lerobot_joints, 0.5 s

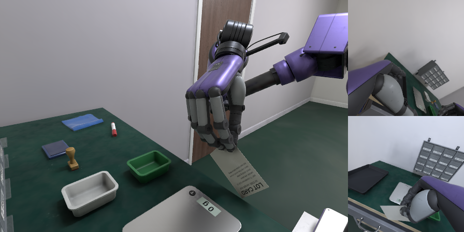R joints 36 49 -7 128 60 -93 47, 679 -381 150, 3 34 -94, 100 -2 3, 0, tips 27 70 216, 36 92 219, 7 92 218, -22 88 213, -49 92 191. L joints 8 15 -13 140 34 -57 83, 636 68 182, 23 -97 -11, -96 -24 11, 168, tips 26 18 216, 37 -182 218, 7 -183 219, -22 -184 213, -49 -181 180. Torso joints 415. Camera 1084 -145 389, -62 -70 -36, -76 65 2
{"right_j1.pos": 36.0, "right_j2.pos": 48.7, "right_j3.pos": -7.3, "right_j4.pos": 127.8, "right_j5.pos": 59.5, "right_j6.pos": -93.3, "right_j7.pos": 47.1, "right_grip.pos": 0, "right_thumb_x.pos": 26.5, "right_thumb_y.pos": 69.6, "right_thumb_z.pos": 216.0, "right_index_x.pos": 36.3, "right_index_y.pos": 92.2, "right_index_z.pos": 218.9, "right_middle_x.pos": 6.9, "right_middle_y.pos": 91.7, "right_middle_z.pos": 218.4, "right_ring_x.pos": -21.7, "right_ring_y.pos": 88.5, "right_ring_z.pos": 213.0, "right_little_x.pos": -48.6, "right_little_y.pos": 92.1, "right_little_z.pos": 191.1, "left_j1.pos": 7.9, "left_j2.pos": 15.2, "left_j3.pos": -12.7, "left_j4.pos": 139.7, "left_j5.pos": 34.4, "left_j6.pos": -56.7, "left_j7.pos": 83.5, "left_grip.pos": 100, "left_thumb_x.pos": 26.3, "left_thumb_y.pos": 18.5, "left_thumb_z.pos": 216.2, "left_index_x.pos": 36.9, "left_index_y.pos": -182.3, "left_index_z.pos": 218.3, "left_middle_x.pos": 7.0, "left_middle_y.pos": -182.9, "left_middle_z.pos": 219.3, "left_ring_x.pos": -21.9, "left_ring_y.pos": -183.9, "left_ring_z.pos": 212.8, "left_little_x.pos": -49.1, "left_little_y.pos": -180.8, "left_little_z.pos": 180.0, "t1.pos": 415.2}

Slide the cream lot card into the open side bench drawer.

{"right_j1.pos": 27.6, "right_j2.pos": 48.7, "right_j3.pos": -6.2, "right_j4.pos": 128.3, "right_j5.pos": 55.6, "right_j6.pos": -86.0, "right_j7.pos": 44.0, "right_grip.pos": 0, "right_thumb_x.pos": 27.4, "right_thumb_y.pos": 75.9, "right_thumb_z.pos": 214.0, "right_index_x.pos": 36.0, "right_index_y.pos": 87.4, "right_index_z.pos": 217.1, "right_middle_x.pos": 7.1, "right_middle_y.pos": 89.1, "right_middle_z.pos": 217.0, "right_ring_x.pos": -21.8, "right_ring_y.pos": 89.3, "right_ring_z.pos": 213.1, "right_little_x.pos": -48.6, "right_little_y.pos": 92.9, "right_little_z.pos": 191.1, "left_j1.pos": 7.9, "left_j2.pos": 15.2, "left_j3.pos": -12.7, "left_j4.pos": 139.7, "left_j5.pos": 34.3, "left_j6.pos": -56.7, "left_j7.pos": 83.5, "left_grip.pos": 100, "left_thumb_x.pos": 26.2, "left_thumb_y.pos": 18.5, "left_thumb_z.pos": 216.2, "left_index_x.pos": 36.9, "left_index_y.pos": -182.3, "left_index_z.pos": 218.3, "left_middle_x.pos": 7.0, "left_middle_y.pos": -182.9, "left_middle_z.pos": 219.3, "left_ring_x.pos": -21.9, "left_ring_y.pos": -183.9, "left_ring_z.pos": 212.8, "left_little_x.pos": -49.1, "left_little_y.pos": -180.7, "left_little_z.pos": 180.0, "t1.pos": 415.2}
